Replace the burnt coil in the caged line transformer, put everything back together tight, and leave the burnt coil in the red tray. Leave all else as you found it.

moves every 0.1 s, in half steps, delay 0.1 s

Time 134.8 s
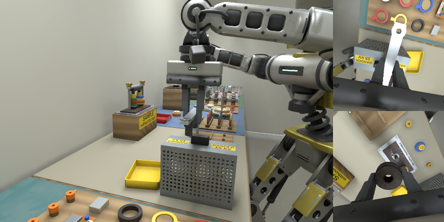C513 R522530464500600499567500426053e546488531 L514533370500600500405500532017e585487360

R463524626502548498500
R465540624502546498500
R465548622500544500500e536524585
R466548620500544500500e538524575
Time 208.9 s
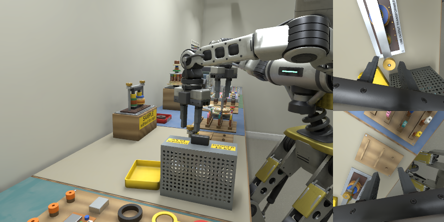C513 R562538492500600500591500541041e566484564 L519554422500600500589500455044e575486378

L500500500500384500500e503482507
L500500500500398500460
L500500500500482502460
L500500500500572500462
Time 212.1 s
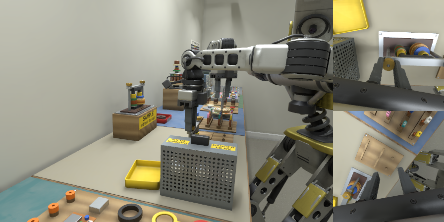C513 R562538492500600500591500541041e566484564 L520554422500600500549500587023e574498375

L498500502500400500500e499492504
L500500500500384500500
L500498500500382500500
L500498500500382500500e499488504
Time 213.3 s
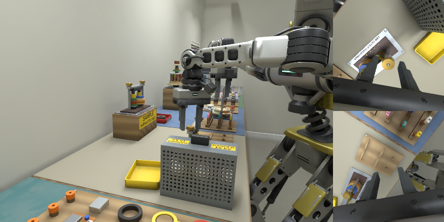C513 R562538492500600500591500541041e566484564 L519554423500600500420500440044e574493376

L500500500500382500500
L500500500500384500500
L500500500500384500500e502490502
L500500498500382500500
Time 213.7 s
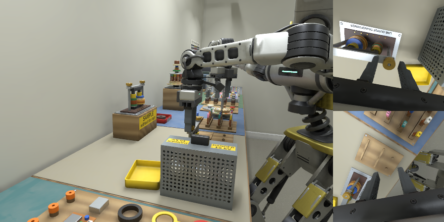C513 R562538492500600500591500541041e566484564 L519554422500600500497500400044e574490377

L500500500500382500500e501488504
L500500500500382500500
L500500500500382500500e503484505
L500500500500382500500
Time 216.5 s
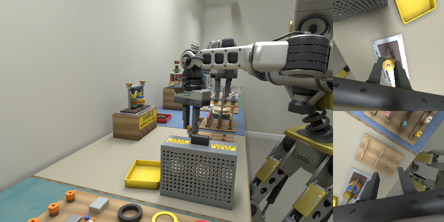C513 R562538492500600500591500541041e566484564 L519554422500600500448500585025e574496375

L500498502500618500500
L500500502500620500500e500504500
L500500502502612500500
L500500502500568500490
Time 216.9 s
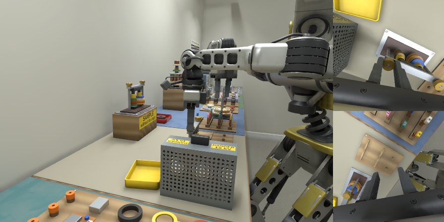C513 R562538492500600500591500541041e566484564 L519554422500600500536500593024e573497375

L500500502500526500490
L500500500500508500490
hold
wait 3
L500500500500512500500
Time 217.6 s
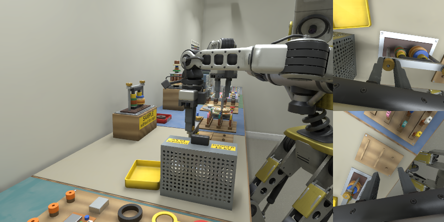C513 R562538492500600500591500541041e566484564 L519554422500600500541500591024e573498375

L500500500500520500500
L500500500500516500500
hold
hold
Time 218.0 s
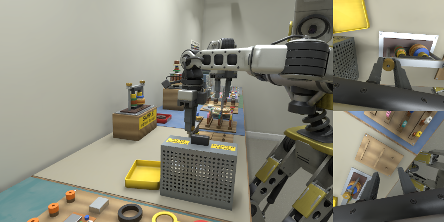C513 R562538492500600500591500541041e566484564 L519554422500600500547500588024e573498375

L500500500500504500520
hold
hold
hold
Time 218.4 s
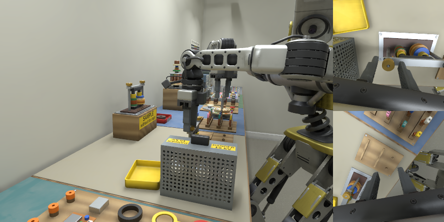C513 R562538492500600500591500541041e566484564 L519554422500600500549500587044e573498375

L500484500500500500500
L500454498500496500500
L502440486500470500500e509466493
L502450466500428500500e515466482
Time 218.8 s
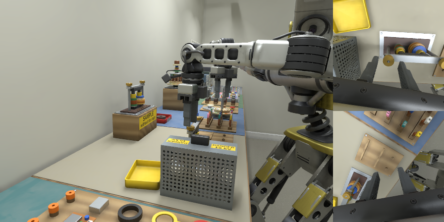C513 R562538492500600500591500541041e566484564 L519546421500600500540500592044e574494374

L502468454500398500497e518476475
L500480449500388500500e519484473
L501486447500388500500e519488473
L503488448500388500500e518488475
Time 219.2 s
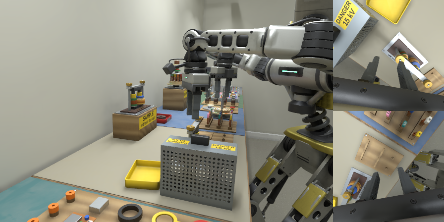C513 R562538492500600500591500541041e566484564 L520540409500600500451500587041e578490368

L502488450500386500500e518488477
L502488450500386500500e518486479
L502488450500386500500
L502488450500386500500
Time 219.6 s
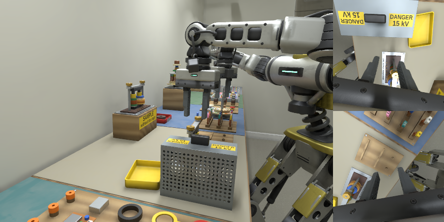C513 R562538492500600500591500541041e566484564 L520538399500600500404500529041e583487363

L501486447500388500500
L501486447500388500500e517486485
L502488450500386500500e516484487
L502488450500386500500e516488487
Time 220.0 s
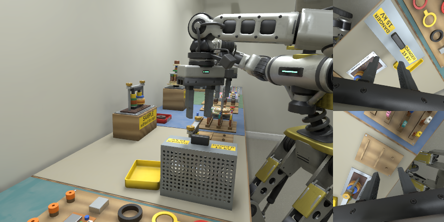C513 R562538492500600500591500541041e566484564 L521534386500600500423500437041e587485359

L502490454500396498500e514490490
L500490462500414500500
L500494476500442500500
L500498488500474500500
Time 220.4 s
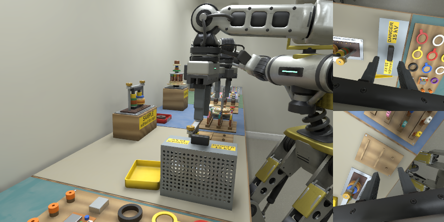C513 R562538492500600500591500541041e566484564 L521533379500600500468500405041e589483357

L500500498
hold
hold
L500518500
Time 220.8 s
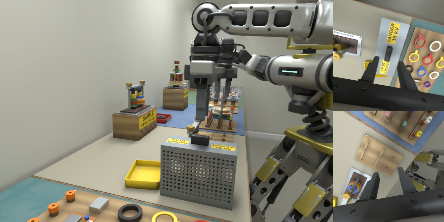C513 R562538492500600500591500541041e566484564 L521533379500600500468500405041e589483357

L500540500
L500556500
L500558500
L502550500
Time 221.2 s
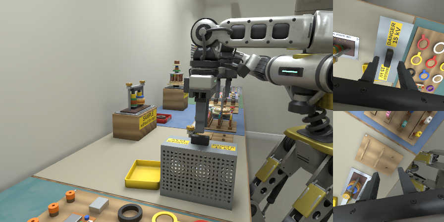C513 R562538492500600500591500541041e566484564 L521545379500600500468500405041e589488355

L500534500e500508498
L500516500
hold
hold
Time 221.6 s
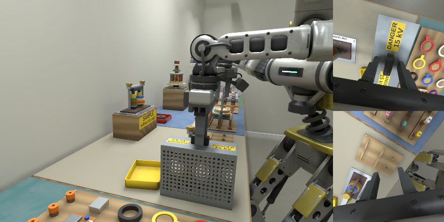C513 R562538492500600500591500541041e566484564 L521548379500600500468500405041e589489355

L500500500500500500460
hold
hold
hold
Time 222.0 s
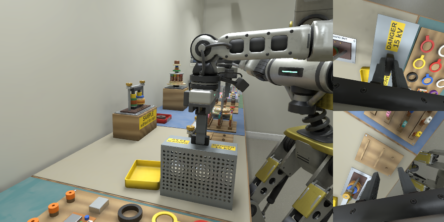C513 R562538492500600500591500541041e566484564 L521548379500600500468500405016e589489355

L500496500
L500480500
L500458500
L498432502
L500414502
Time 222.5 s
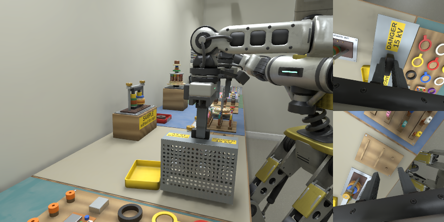C513 R562538492500600500591500541041e566484564 L521538379500600500468500405016e589487356

L500408502e501460516
L500412500e501460518
L500426500e499470516
L500444500e500478514
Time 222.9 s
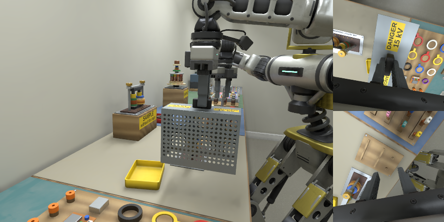C513 R562538492500600500591500541041e566484564 L521520379500600500468500405016e589479360

L500470500
hold
L500498500
hold
L502494502500502500500
L502476512500510500500
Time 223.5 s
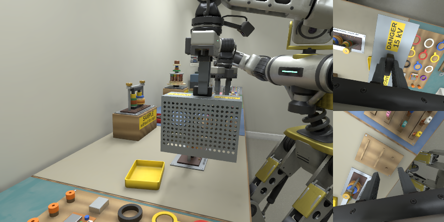C513 R562538492500600500591500541041e566484564 L521518379500600500468500405016e589477361

L503456533500524500500
L505456568500550500500
L507466601500576500500
L509472615500588500500e480482545
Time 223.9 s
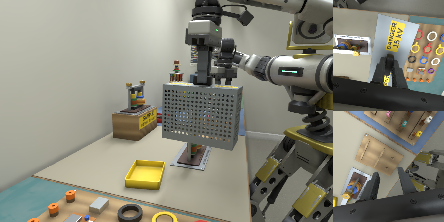C513 R562538492500600500591500541041e566484564 L522510393500600500435500424016e586474367

L509472617500588500500e479482553
L509472615500588502500e474486559
L507474615500590500500e475488567
L507478615500590500500e476490573
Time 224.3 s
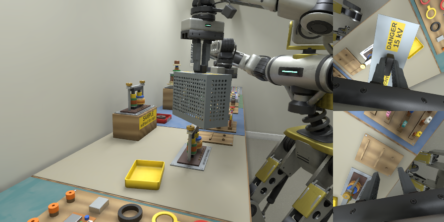C513 R562538492500600500591500541041e566484564 L524505416500600500403500474016e580471380

L508490611500584500500e476498571
L507536582500562500500e480518537
L504584547502536500500e480536501
L501608516502516500500e484546477
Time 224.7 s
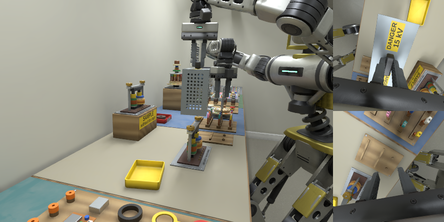C513 R562538492500600500591500541041e566484564 L525512438500600500405500531016e576474389

L500614502e484550473
L500614498e488548476
L500606498
L502578500
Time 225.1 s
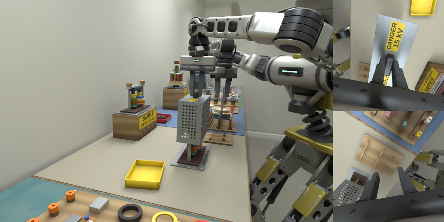C513 R562538492500600500591500541041e566484564 L525535438499600500405499533016e573486383

L502550500
L500530500
L500522498
L500510500
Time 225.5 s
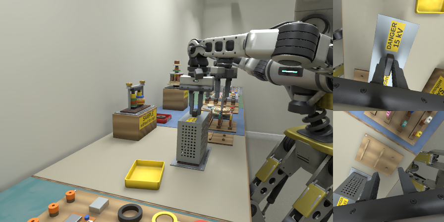C513 R562538492500600500591500541041e566484564 L525547438500600500405500533016e572490382

hold
hold
hold
L500510500
L500520500
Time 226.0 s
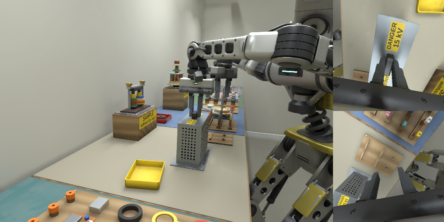C513 R562538492500600500591500541041e566484564 L525547438500600500405500532016e572490383

L500528500
L500536500
hold
L502532500
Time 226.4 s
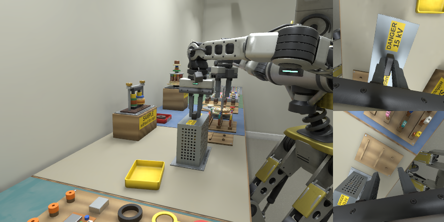C513 R562538492499600500591500541041e566484564 L525547438499600500405499532016e571491383

L502516498
L502498500e502492500
L502494500e502490502
hold
hold
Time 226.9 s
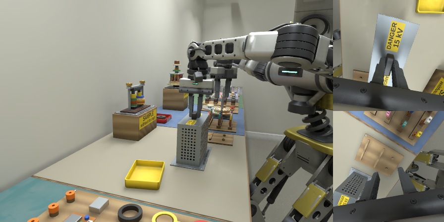C513 R562538492500600500591500541041e566484564 L525547438499600500405499532016e572490383

hold
L502496500500500498528
hold
hold
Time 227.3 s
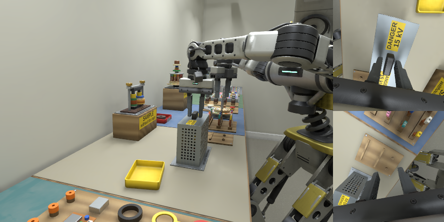C513 R562537492500600500591500541041e566484564 L525546438500600501405500532044e572490383

hold
L500496498
L500472498
L501444492
L512436455
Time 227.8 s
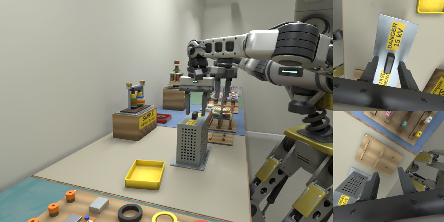C513 R562538492500600500591500541041e566484564 L525540437500600500405500532044e573487383

L520442414e538470433
L526456391e548476419
L529466389
L525476411
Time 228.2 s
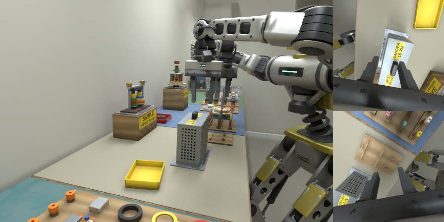C513 R562538492500600500591500541041e566484564 L530530418500600501405500532044e583483366

L517484436498500500500
L508492467
hold
hold
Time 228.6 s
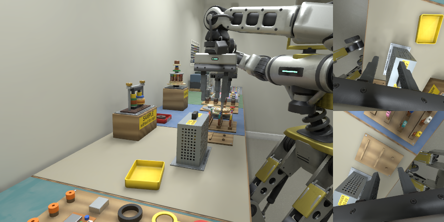C513 R562538492500600500591500541041e566484564 L533527407500600500405500532044e587483360

hold
L500500500
hold
hold
